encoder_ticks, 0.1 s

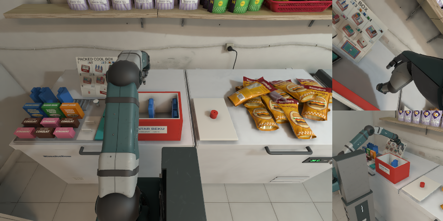R joints 90 50 68 26 0, 75 -728 251, 0 0 -100, 0 -100 0, 36, tips 15 11 124, 16 82 125, 6 43 74. Torso joints 755. Base. Head -90 48. Camera -61 94 865, 0 -67 -74, -100 0 0
3072,2613,2820,2339,2050,36,15,11,124,16,82,125,6,43,74,755,0,0,2048,1024,2595

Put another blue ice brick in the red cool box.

3072,2613,2820,2339,2049,36,15,12,124,15,82,125,6,43,73,755,46,0,2049,1025,2595
